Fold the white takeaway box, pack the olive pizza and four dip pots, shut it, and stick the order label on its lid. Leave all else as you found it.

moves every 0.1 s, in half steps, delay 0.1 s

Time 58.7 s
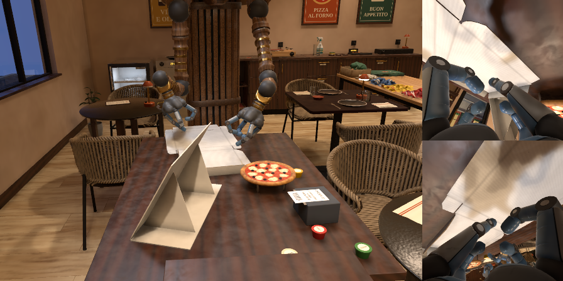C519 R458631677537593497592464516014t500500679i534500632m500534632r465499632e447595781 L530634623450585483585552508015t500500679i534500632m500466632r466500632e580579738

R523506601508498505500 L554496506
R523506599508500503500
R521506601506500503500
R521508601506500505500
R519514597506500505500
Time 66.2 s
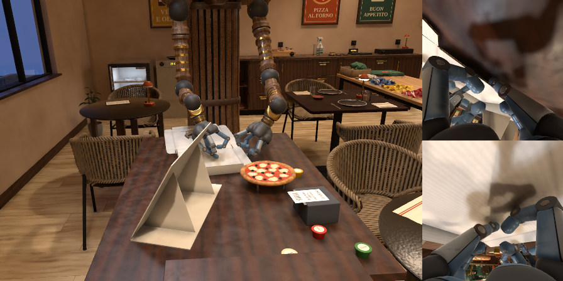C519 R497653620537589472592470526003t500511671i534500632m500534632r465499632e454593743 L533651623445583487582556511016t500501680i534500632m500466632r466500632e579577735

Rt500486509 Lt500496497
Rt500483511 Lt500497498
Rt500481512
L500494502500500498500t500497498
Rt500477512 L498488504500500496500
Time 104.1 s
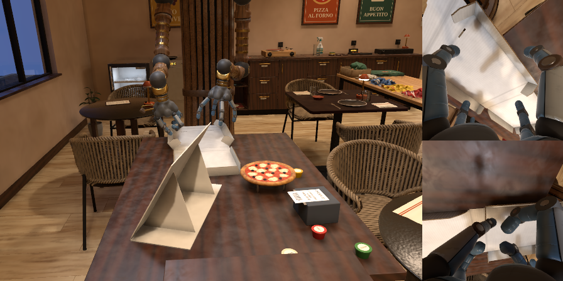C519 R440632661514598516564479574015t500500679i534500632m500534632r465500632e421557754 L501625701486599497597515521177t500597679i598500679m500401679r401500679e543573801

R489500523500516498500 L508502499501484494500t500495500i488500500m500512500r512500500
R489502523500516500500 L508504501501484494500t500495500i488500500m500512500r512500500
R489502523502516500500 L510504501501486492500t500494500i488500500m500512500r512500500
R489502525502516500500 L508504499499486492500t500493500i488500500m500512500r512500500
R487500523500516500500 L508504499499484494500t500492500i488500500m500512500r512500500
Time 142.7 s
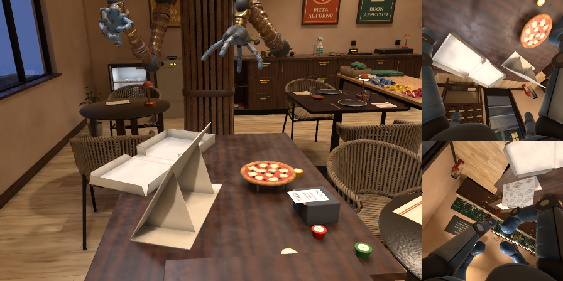C519 R384512638508555417598483498015t500500679i534500632m500534632r465500632e407555755 L516546641476593473590511458195t500637659i638500662m500362662r362500662e594532728

L528486519508498503500e573438494
L545482511506490503500e572438502
L558478506504484502500e574434508
L566476503504480502500e575432514
L572476502504478502500e570430518
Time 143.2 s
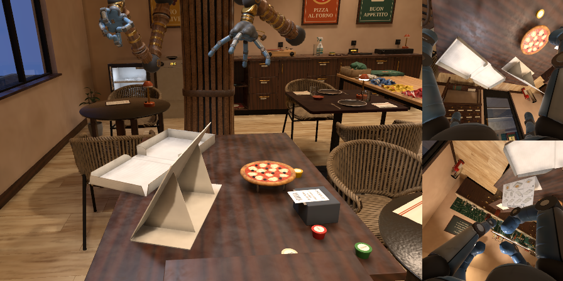C519 R384512638508555417598483498015t500500679i534500632m500534632r465500632e407555755 L529542644477594474594514469195t500637659i638500662m500362662r362500662e614515729

L574476504504476502500e570430524
L576478506504474502500e565430527
L578480509504472500500e563430531
L579482513504472500500e560428537
L579486517504472500500e554428538
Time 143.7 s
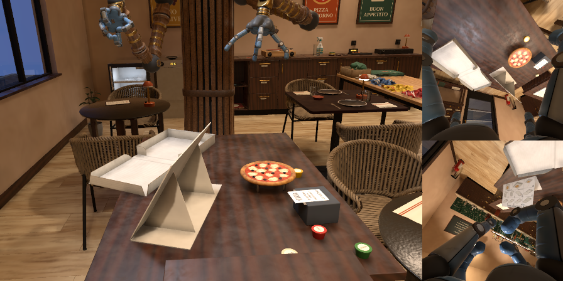C519 R384512638508555417598483498015t500500679i534500632m500534632r465500632e407556755 L550536646483594472599516494195t500637659i638500662m500362662r362500662e632496738

L578488519506472501500e550432542
L576490523506472503500e545432543
L574490526506472503500e543432547
L573492530506474501500e537434546
L571494532506474501500e531438546
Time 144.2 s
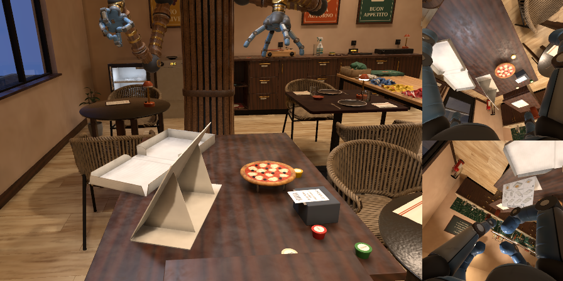C519 R384512638508555417598483498015t500500679i534500632m500534632r465500632e407556754 L572533652489596472596517522195t500637659i638500662m500362662r362500662e644477752

L569496534506472501500e527438545
L567496534506472501500e525440547
L564496535506474501500e521444547
L560496537506474501500e517444542
Re498502498 L556498537506476501500e513448542
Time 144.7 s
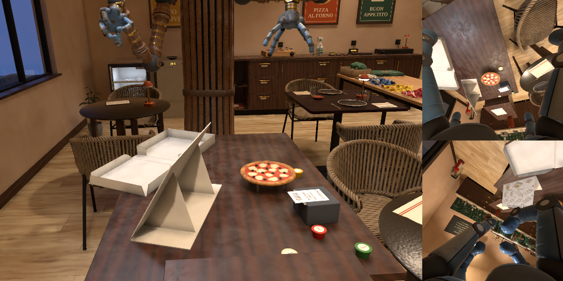C519 R384512638507555417598483498015t500500679i534500632m500534632r465500632e407555755 L590532661495597475587516547195t500637659i638500662m500362662r362500662e651461765

L552498536506476501500e510452537
L550496536504476500500e509452541
L548498536504478500500e506456537
L544498535504480500500e504458535
L539498533504482500500e503462530
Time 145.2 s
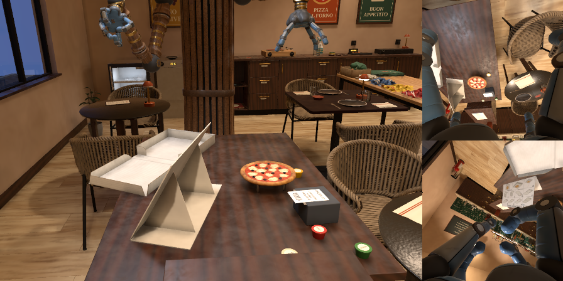C519 R384512638507555417598483497015t500500679i534500632m500534632r465500632e406556755 L604532671499598479574515566195t500637659i638500662m500362662r362500662e653449777

L535498532504482500500e501468526
L531500530504484500500e500472522
L527498527504486500500e500472522
L523498525502486500500e498476518
L520500522502488500500e498480516
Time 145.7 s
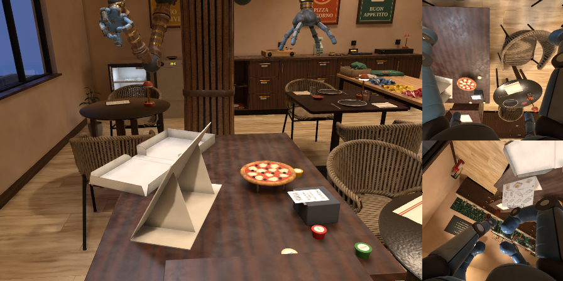C519 R384512638507555417598483497015t500500679i534500632m500534632r465500632e406555755 L613531678502598481563513577195t500637659i638500662m500362662r362500662e653441784

L518500518502492500500e499484512
L513498513502494500500e499486508
L509498511500494500500e499490508
L505500509500496500500
hold
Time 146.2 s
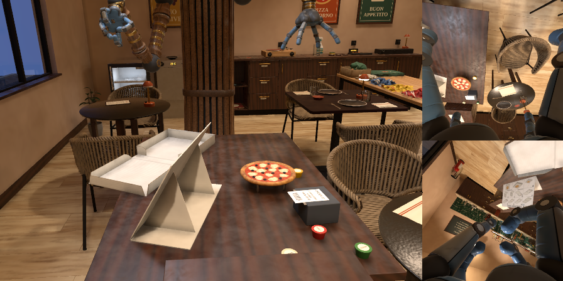C519 R384512638507555417598483497015t500500679i534500632m500534632r465500632e406556755 L617531681503598483558513581195t500637659i638500662m500362662r362500662e653438787

hold
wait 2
L498500504
L497500506
hold
L498500504
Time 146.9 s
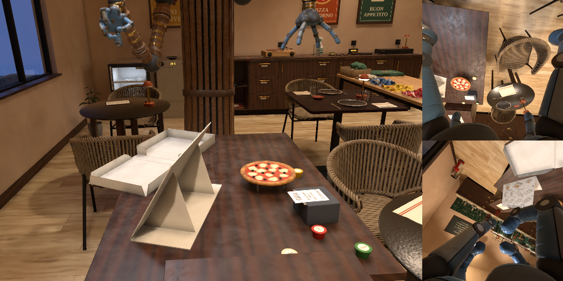C519 R384512638507555417598483497015t500500679i534500632m500534632r465500632e406555755 L617531681503598483558513581195t500637659i638500662m500362662r362500662e653438788

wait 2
R498502504 L498502502
R498508504e506506497 L498508502e498504496
R500516504e507514495 L498514504e498512496
R500522502e500522496 L500522504e500522498
R498528502e498526498 L500528504e500530498
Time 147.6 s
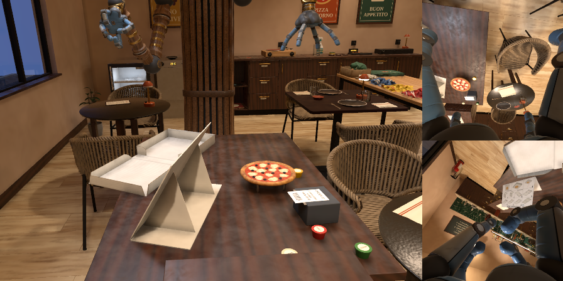C519 R384515639507555417598483497015t500500679i534500632m500534632r465500632e407558754 L617534681503598483558512581195t500637659i638500662m500362662r362500662e653441787

R498536504e500534498 L498536502e500536498
R498544504e500540500 L498542502e500542496
R498550502e500544504 L498548504e500546496
R498552502e501544506 L498550504e500548496
R498548504e502542504 L498548504e500546496
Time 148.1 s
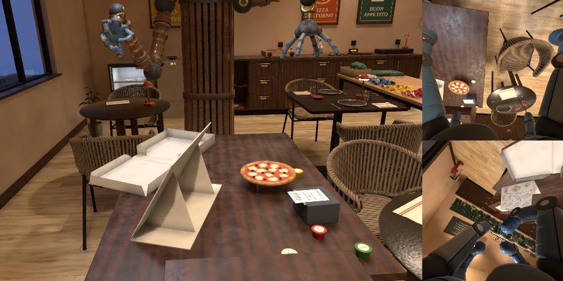C519 R384527638507555417598483497015t500500679i534500632m500534632r465500632e407570755 L616546681502599483558512581195t500637659i638500662m500362662r362500662e653452787

R498542504e500540500 L500540502e500542496
R500540504e498540498 L500538502e500540498
R500540504e498540496 L500540502e500540498
R498542502e500540496 L498542504e500542498
R498544502e500540498 L498542504e500542498
